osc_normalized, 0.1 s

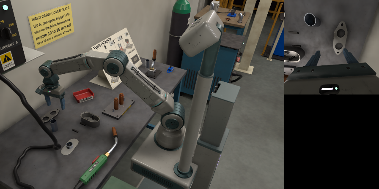R 655 194 75, -1 0 -100, 98 18 -1, 78. Base. Camera -210 876 892, 37 -73 -58, -87 -48 5

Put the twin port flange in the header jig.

[0.055, 0.054, -0.022, 0.010, -0.001, -0.070, -0.42, 0.000, 0.000, 0.000]
